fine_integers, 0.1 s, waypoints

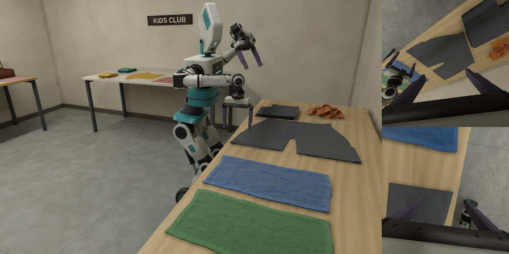R 422 -462 898, 0 0 -100, -100 0 0, 128. L 423 -134 1182, 52 -24 -82, 41 91 -1, 128. Base. Camera 789 -1797 1436, -41 84 -36, 90 43 -3
42246,-46246,89815,-22232,22159,11,12800,42280,-13430,118219,5354,24856,-1760,12800,0,0,0

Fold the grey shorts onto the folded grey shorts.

42244,-46247,89715,-22021,22326,-7,8800,42466,-13224,117721,5320,24902,-1658,8800,1,6,-2
